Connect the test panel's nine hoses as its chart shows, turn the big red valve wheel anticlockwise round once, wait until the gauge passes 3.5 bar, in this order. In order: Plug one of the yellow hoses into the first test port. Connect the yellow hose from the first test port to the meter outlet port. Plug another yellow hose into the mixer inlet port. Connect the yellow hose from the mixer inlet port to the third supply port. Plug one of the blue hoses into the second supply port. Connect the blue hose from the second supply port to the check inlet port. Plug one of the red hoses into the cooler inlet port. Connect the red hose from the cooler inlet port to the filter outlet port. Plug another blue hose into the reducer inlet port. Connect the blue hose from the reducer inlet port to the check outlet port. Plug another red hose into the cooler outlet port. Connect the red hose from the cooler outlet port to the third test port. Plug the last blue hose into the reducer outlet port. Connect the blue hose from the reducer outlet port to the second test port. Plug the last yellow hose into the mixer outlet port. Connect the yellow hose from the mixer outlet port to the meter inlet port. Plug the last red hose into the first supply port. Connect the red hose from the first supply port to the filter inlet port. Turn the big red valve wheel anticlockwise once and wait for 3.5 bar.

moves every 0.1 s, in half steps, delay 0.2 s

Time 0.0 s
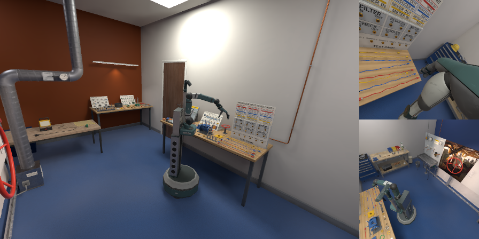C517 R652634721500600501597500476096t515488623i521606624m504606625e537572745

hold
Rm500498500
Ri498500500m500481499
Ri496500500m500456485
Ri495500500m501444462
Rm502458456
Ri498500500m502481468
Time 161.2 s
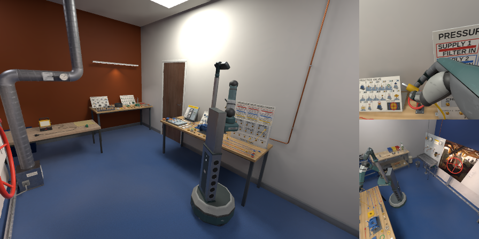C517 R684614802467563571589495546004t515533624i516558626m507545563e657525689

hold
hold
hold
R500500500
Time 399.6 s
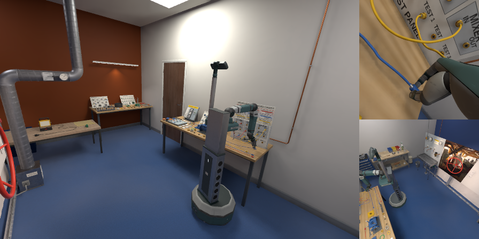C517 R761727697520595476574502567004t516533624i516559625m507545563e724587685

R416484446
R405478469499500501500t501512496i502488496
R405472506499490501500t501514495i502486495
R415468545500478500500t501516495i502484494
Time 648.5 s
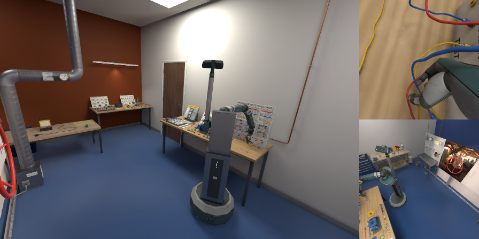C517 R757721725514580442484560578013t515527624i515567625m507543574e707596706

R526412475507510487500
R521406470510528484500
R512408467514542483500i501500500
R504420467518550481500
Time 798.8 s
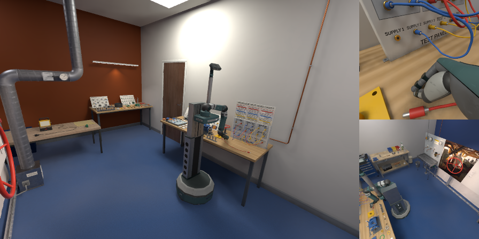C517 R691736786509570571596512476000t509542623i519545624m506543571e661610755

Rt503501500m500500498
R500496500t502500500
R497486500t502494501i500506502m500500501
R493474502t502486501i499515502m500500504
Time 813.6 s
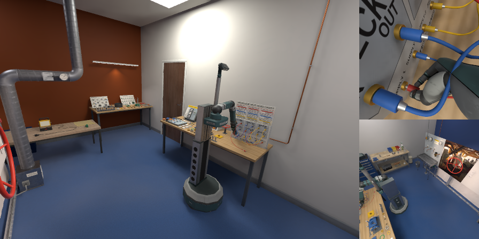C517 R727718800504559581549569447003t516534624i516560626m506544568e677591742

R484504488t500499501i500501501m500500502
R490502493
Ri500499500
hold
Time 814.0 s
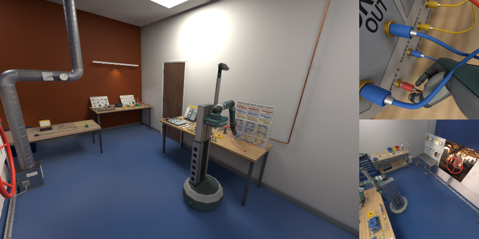C517 R723719798504559581549569447011t515528624i515565625m506543574e676590742

hold
Rt500506500i500495500
hold
R499502501t500506499
Rt500506500i501495500
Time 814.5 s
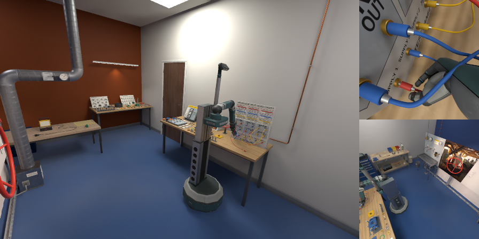C517 R723719798504559581549569447006t515532625i515562626m507544574e676590742

Rt500505500i501495500
Rt500504500i501495500
Rt500502499i500498499
Rt500508497i501492497m500500499
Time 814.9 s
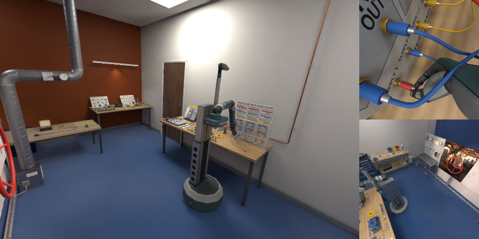C517 R723719798504559581549569447000t515537625i516557626m506544574e676590743

Rt501513496i502487496m500500497
Rt501516495i502485495
Rt501515495m500500497
Rm500500497
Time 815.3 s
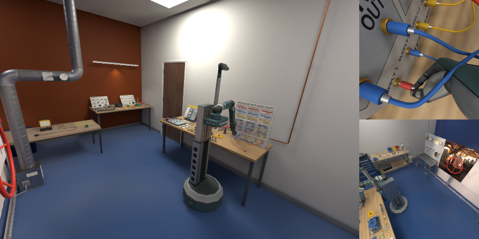C517 R723719798504559581549569447000t515539625i516556626m507544573e676590743

Rm500500497
Rm500500497
hold
R503498503m500500497
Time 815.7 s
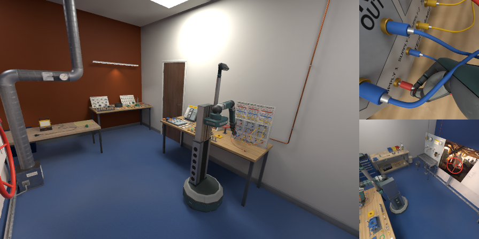C517 R723719798504559581549569447000t515539625i516555626m507544569e676590743

R507498507
R510498510
R514494514500502500500m500500497
R516492515
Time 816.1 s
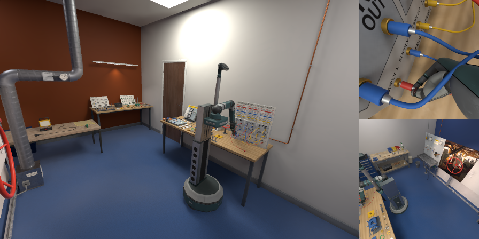C517 R723719798504559580549569447000t514539624i516556626m507544566e676591743

R516490518501500499500
R516488521i503484494m500501499
R516488521
R516490521
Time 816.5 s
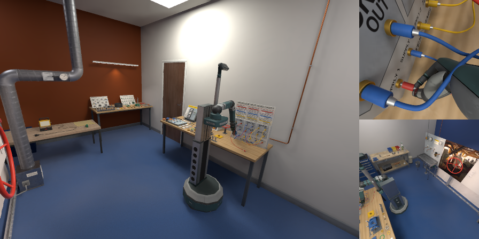C517 R724719799503560580548569446000t512541624i516557626m507544564e676591743

R513492515
R512490514
hold
hold
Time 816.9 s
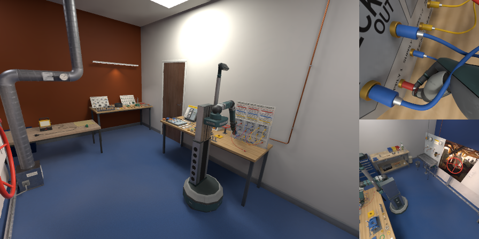C517 R725718800503560580548569446000t512541624i516558626m507545563e676590743

hold
R507492510t504510497i503485495
R503492506t503500499i501494497m500499504
R500492503t503490501i500505499m500497507
R497492500t502486501i499508499m500499506
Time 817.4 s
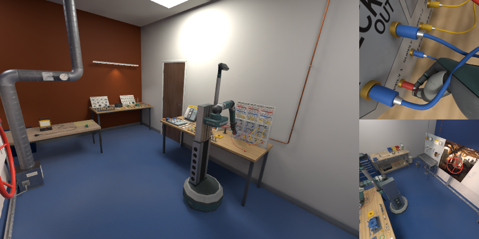C517 R725718800503560580548569446000t512541624i516558626m507545563e676590743

R496494496t502486501i500508499
R494494489t501492500i500506499m500500502
R494490483t500497500i500502500m500500502
R495484479
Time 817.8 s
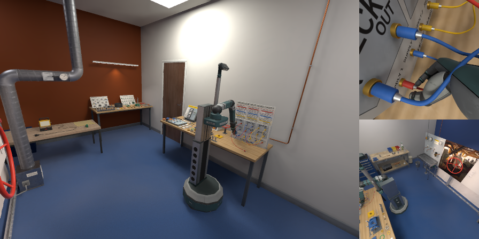C517 R724717799504559581549569447010t515529625i515565625m507543570e676589743

R493476476499498499500m499500502
R487470479497496497500t500501500i500499500m499500502
R470476491499488496500m500500502
R451486505496480493500m500501502
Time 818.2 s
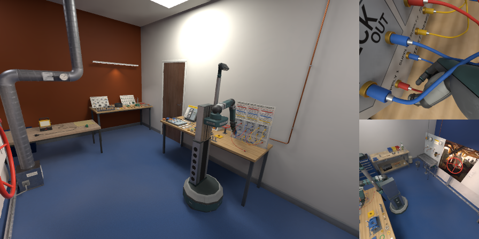C517 R723713795504559580549569447014t515526625i515568625m507543572e676584741

R431488514496470490500
R417486514495462485500
R415482499494456480500
R420480482491454478500
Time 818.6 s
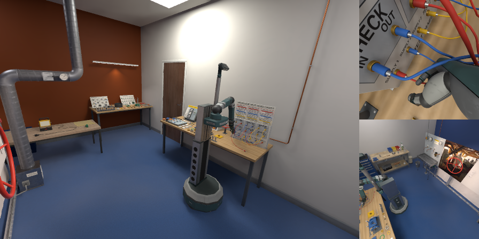C517 R710709795493562578563563455014t515527625i515568625m506544574e671576743

R430478466491452475500
R438478454491454472500
R441478452490454470500
R441478452487454471500
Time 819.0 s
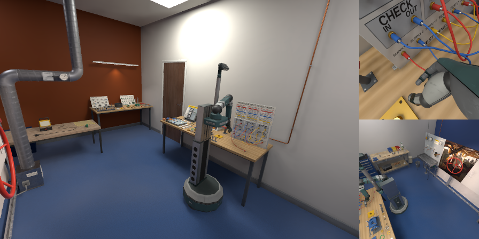C517 R696705790481568571583550475014t515527625i515568625m506544574e668571744

R445478450487456471500
R452480446487458471500
R475486434482460469500
R503492422477464466500
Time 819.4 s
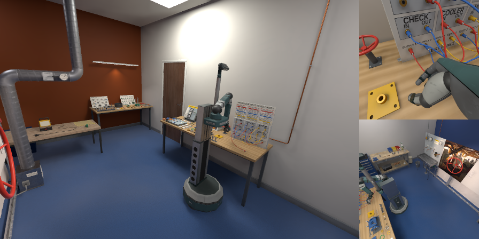C517 R684700778476579556596528503014t515527625i515568625m506544574e666565742

R535498417473468465500
R558502417471472467500
R558506411468476469500
R552508403468480475500
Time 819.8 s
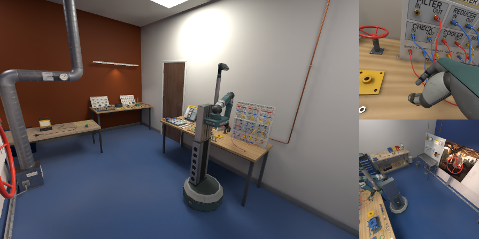C517 R685699761485592536596505527014t515527625i515568625m506544574e671562736

R553516401470488479500
R558524403471492484500
R558530403473494488500
R553532401474496489500
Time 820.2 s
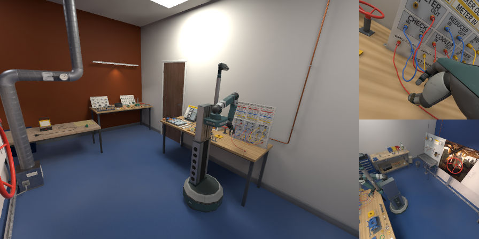C517 R697701741500599513591495541014t515527625i515568625m506544574e681563724

R545534399473496491500
R541538397472494492500
R535542403472492495500
R528548416476492496500
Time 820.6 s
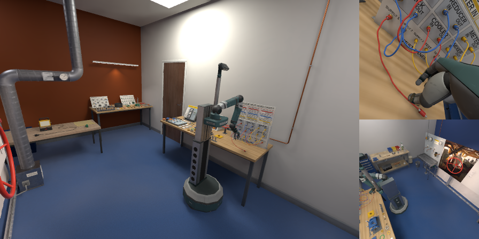C517 R710709716509599491588496547014t515527625i515568625m506544574e693571706

R517554445483494497500
R505556472
R500544489
R499530496
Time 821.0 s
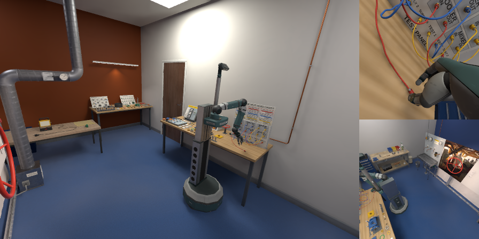C517 R715719702512597477586501551014t515527625i515568625m506544574e697579699

R500514497
hold
R500500500
hold
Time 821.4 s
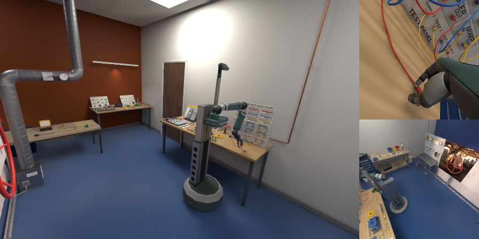C517 R715726701512596476586502551014t515527625i515568625m506544574e699587698

R500500500500500500500
R511504497500502500500
R524510493500504500500
R534514491501506501500
R541518489501508501500
R546520486501508501500
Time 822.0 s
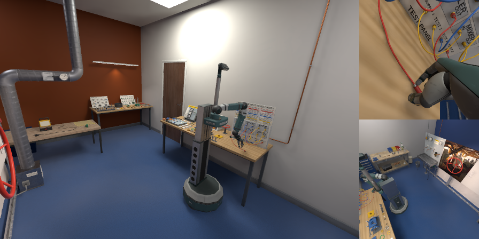C517 R718727700512596476587502550014t515527625i515568625m506544574e700588697

R545520488503508500500
R534524491503506500500
R523526494
R511522497
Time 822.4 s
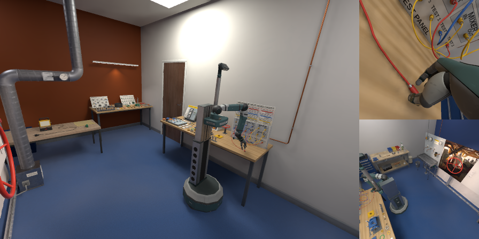C517 R727732698510597477589502545014t515527625i515568625m506544574e701591694

R501516499500500500500
hold
hold
Rt500506500i500495500
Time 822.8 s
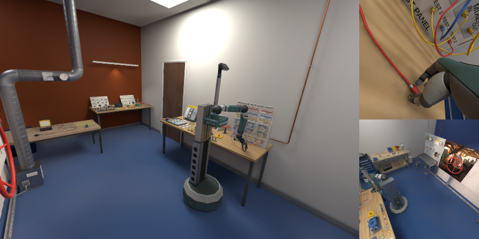C517 R730737697509597477590502543014t515527625i515567625m506544574e701596693

R500502500
hold
Rt500505500i501494500
Rt500505500i501494500
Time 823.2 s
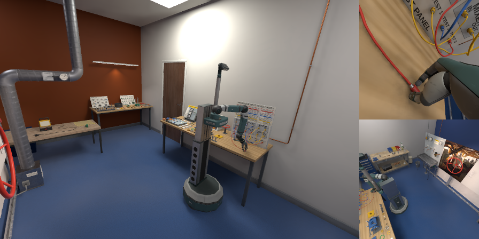C517 R730736697509597477590502543008t515532625i515565626m506544574e701596693

Rt500505500i501494500
Rt500501499i500496499
Rt500508497i501490497m500500499
Rt502515494i503483493m500500497
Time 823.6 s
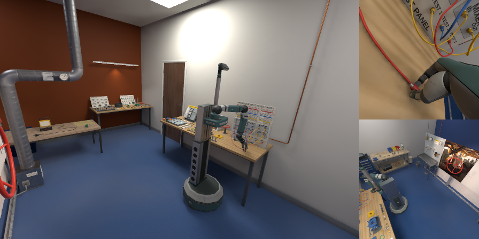C517 R730736697510597477590501543003t515535625i515563627m506544574e701596693

Rt502520492i504479492
Rm500500497
Rm500500497
Rt502519493m500500497
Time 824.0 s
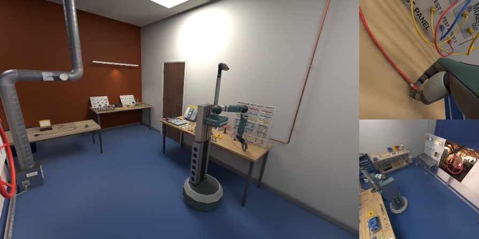C517 R730736697509597477590502543001t515536624i516561625m506544572e701596693

Rm500500497
hold
R497502500m500500497
hold
R497498500
R497492500m500500497
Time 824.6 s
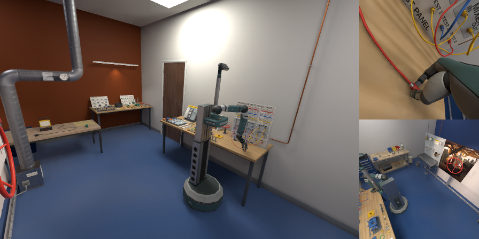C517 R730736697509597477590502543001t515536624i517561626m506544567e701596693

R500480500t502516495i501483494
R500470500t501510497i500489496
R500464500t501508497i500491497m500501498
R500464500m500501499
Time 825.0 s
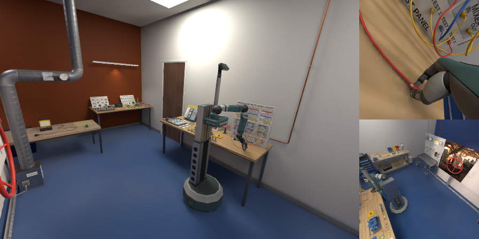C517 R730734697509597477590502543002t515536624i516561626m506544564e701594693

R500478500
R500492500
hold
hold
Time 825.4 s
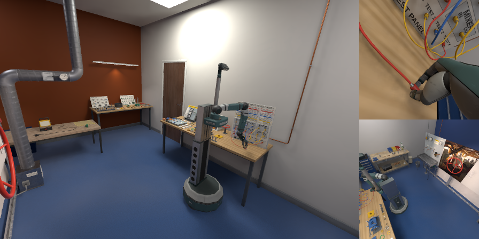C517 R730728697509597477590502543003t515535624i515561625m506545562e700587693

R493492504t502511497i502490497
R486482512500496503500t502512497i502489497
R478470520499494504500i502488496
R468460527499492507500
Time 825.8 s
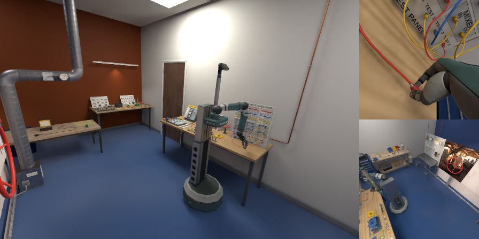C517 R729726698509597477590502544003t516535624i516561625m506545563e700585694

R458450538499488507500t501512496
R453446546497486509500t501513496i502487496
R447446555499484510500t501516495i502485495
R443448559497482511500t502519493i503482493
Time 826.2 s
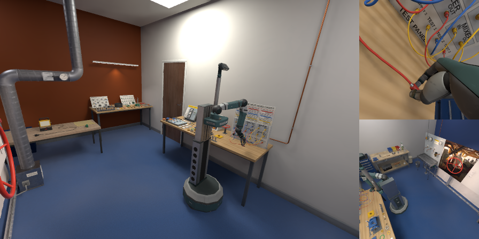C517 R721717704506597476586507551003t516535624i516561625m506545563e695573700

R442454560497482511500t502521492i504479492
R440456565499480510500t502523491i504477491
R440458568499478510500t502525489i504475489
R442460569499478510500i504475489
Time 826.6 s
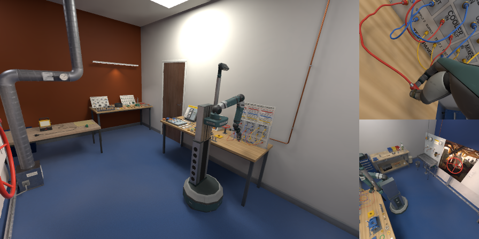C517 R711707715503597476579513560002t516536624i516561625m506545563e689564707

R442460572497476509500
R443460573499474507500
R442462575497474506500
R443462576497472506500
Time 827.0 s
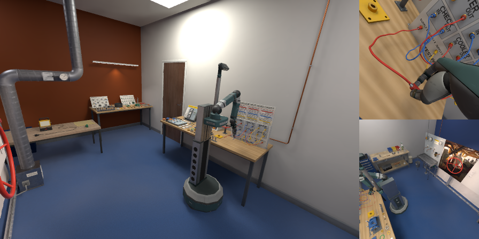C517 R697697731501596474564519574001t515537624i517561626m506545563e675551719

R446460579496470504500
R452460581494468506500
R462458586492466503500
R473454588490462502500
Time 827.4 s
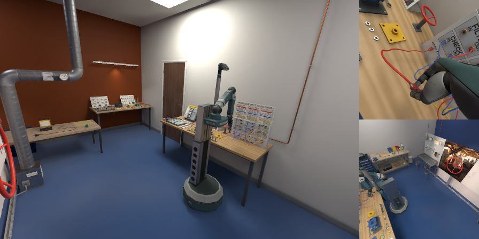C517 R685688746504596471546524586001t515537624i517561626m506545563e661543726

R489454589489460500500t504524490
R500454589487460499500
R510454588486458497500t504522491i503477490
R517458583484454496500t503519492i502480492
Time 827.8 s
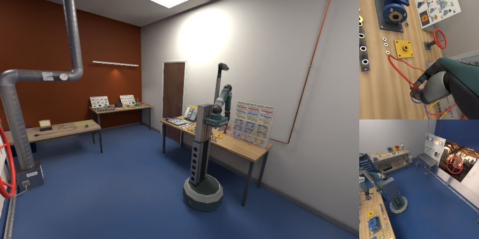C517 R682680762511593466523531592001t515537624i517561626m506545563e653539728

R532470570483452495500t503516494i502483494
R549482556484452493500t502519493i503481493
R560490547484452493500t502522491i504479491
R564494543486450495500t502524490i504476490
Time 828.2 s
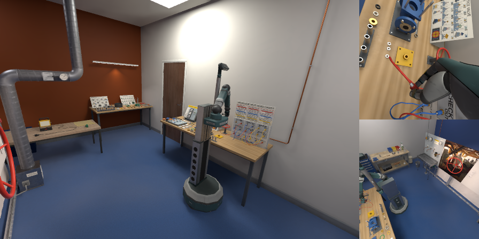C517 R687671779527588462492542591002t516536624i515561625m506545562e650540731

R567494540487450493500t503525489i505475489
R571494538489452495500t502525489
R573498534490460496500t504525489
R568504530491468497500
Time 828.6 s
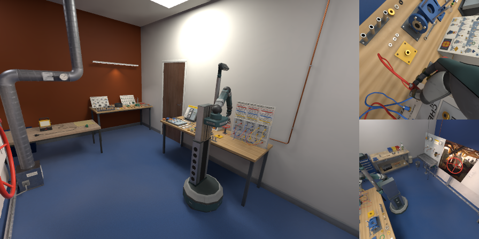C517 R701669789545582465463552576001t515537624i522560626m506545563e655547736

R560506524494478497500
R547504518497486497500
R531502511499492499500
R519500507499494499500
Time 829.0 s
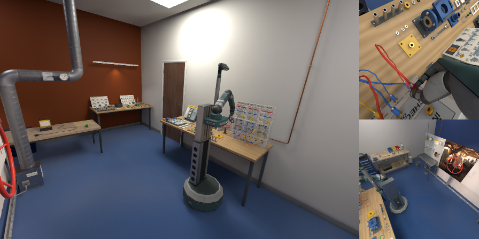C517 R716669796554579472447558561001t516536624i515560625m506545562e662557740

R509500503t503522491i504478491
R503500500t502515495i502486495
Rt502511496i502489496
hold
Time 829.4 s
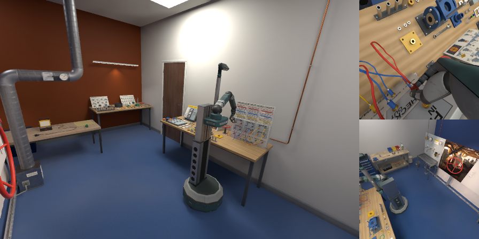C517 R721670798556578474444559558002t516536624i515560625m506545562e664561741

hold
hold
hold
hold
